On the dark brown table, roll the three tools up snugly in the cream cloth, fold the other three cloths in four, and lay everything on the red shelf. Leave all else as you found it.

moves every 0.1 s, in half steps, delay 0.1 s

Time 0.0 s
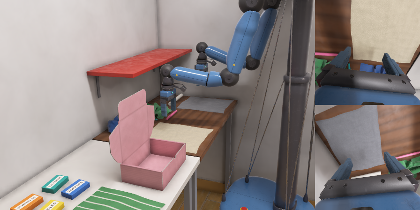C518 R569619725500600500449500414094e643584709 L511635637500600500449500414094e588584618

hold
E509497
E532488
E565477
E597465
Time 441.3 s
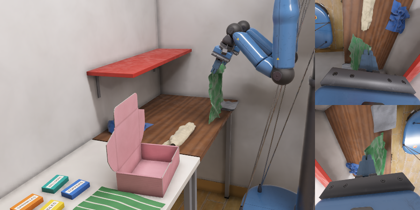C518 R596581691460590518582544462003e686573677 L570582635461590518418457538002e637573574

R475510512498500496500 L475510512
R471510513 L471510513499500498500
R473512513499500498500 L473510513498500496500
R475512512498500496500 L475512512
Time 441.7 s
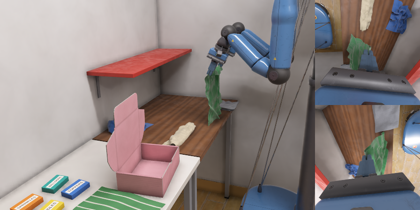C518 R590584693463591517583541462003e680573677 L565584638463591517417459538002e634573578

R478512510498500496500 L478512510499500498500
R480512509499500498500 L481512511499500498500
R480514509499500498500 L478514510498500496500
R478514510498500496500 L478514510
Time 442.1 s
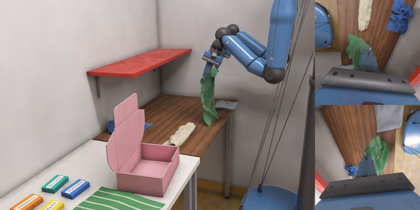C518 R585587696465592516584539461003e675573678 L560587640465592517416461538002e630573582

R478516510 L480516509498500496500
R480516509498500496500 L480516509498500496500
R482516508498500496500 L482518508498500496500
R482518508498500496500 L482518508498500496500
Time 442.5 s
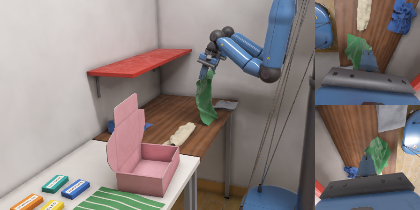C518 R580591698468594515585535461003e669573679 L555591643468594515415465539002e626573585

R482518508498500496500 L482518508
R484518508498500496500 L484518508498500496500
R484520508498500496500 L484520508498500496500
R482520508498500496500 L482520508498500496500
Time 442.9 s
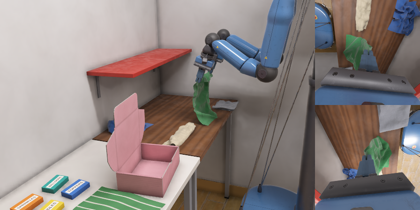C518 R576596700471595514586532460003e665573680 L551596645470595514414467539002e623572588

R482520508498500496500 L482520508498500496500
R484520508498500496500 L482518508498500496500
R484518508 L484518508498500496500
R482518508499500498500 L484520508498500496500
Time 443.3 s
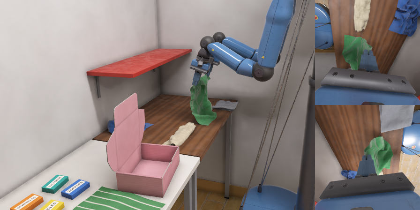C518 R572600702473595513587530460003e662572680 L546600646473596512413471540002e620572590

R482520508498500496500 L484520508
R482520508 L484520508499500498500
R484520508499500498500 L482520508498500496500
R484518508498500496500 L482518508
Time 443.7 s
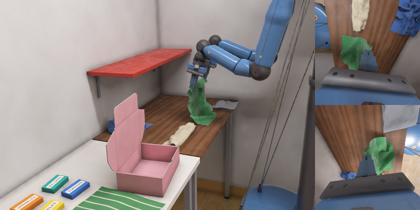C518 R568605703475596512587528460003e659571681 L543605648475596512413472540002e617571592

R482518508 L482518508499500498500
R484520508499500498500 L484520508499500498500
R485518507499500498500 L485518507499500498500
R487514506499500498500 L487514506499500498500
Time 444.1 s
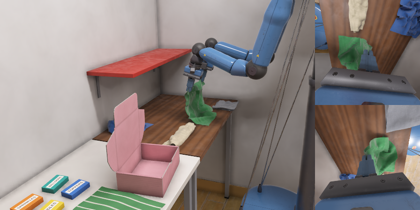C518 R564609705477597511588525460003e654570683 L539609650477597511412475540002e613570595

R493510503 L491510504499500498500
R496504502
R498502501 L498502501
L500500500
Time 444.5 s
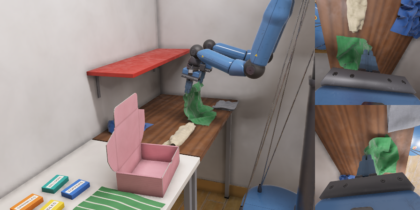C518 R563611706478597511588525460003e653570683 L537611651478597510412475540002e612570596

R500498500499500498500
R500498500
hold
hold
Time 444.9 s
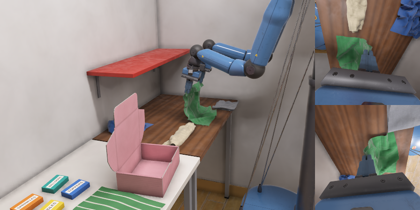C518 R563611706478597510588524459003e652570683 L537611651478597510412475540002e612570596

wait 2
R498502501 L499502503
R495506504 L497506503
R490512507 L492510506
R487516510 L487514510
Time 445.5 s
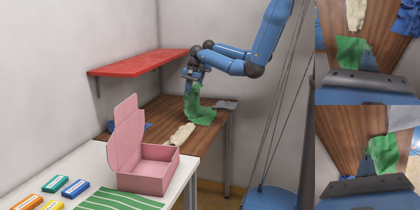C518 R562612706478597510588524459003e652569683 L537612651478597510412475540002e612569596

R482520513 L485518511
R480524514 L483520512
R481524515 L483522512
R481524515 L483522512
